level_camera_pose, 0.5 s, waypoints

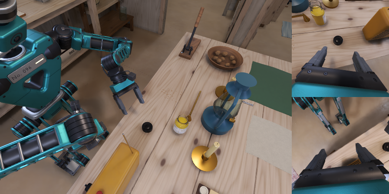R -186 553 245, -21 93 29, 79 -1 61, 94. L -38 591 415, 42 76 -49, -76 0 -65, 82. Camera 1445, 2 78 62, 100 -3 0
R454638311479593529579499561094 L491648354542576451424500435082

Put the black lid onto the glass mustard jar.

R456642325503569573600499497094 L501655344541585468439500421074
